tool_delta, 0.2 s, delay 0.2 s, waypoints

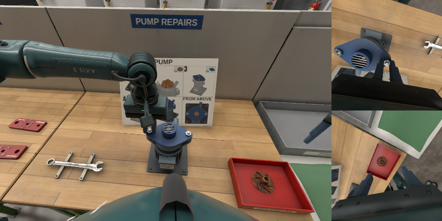R 380 297 166, 0 100 -1, 56 -1 -83, 80. L -52 365 284, 0 100 0, -100 0 8, 16. Base. Head 3 45. Camera 531, 0 70 71, 100 0 0

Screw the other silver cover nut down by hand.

R500500500501501500500 L500500500500500557484 B500500500 E500500
